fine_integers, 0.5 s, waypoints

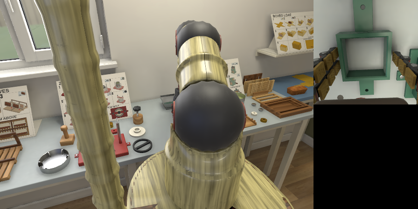R 771 -223 31, 0 -1 -100, 9 -100 1, 99. Base. Camera -240 148 690, 86 -17 -48, -22 -98 -4
77067,-22331,3064,31327,1386,70,9905,0,0,0

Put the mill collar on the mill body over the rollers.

77032,-22328,3076,31325,1386,71,8155,1,1,0
